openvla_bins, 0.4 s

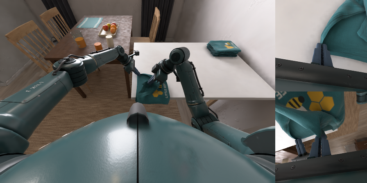R 73 -57 544, -45 41 79, -23 80 -55, 4. L 5 -130 694, 57 48 67, 0 81 -58, 3. Base. Head 0 54. Camera 1286, 0 -58 -81

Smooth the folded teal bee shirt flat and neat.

130 131 125 130 132 139 10 128 128 128 128 128 128 7 128 128 128 128 128
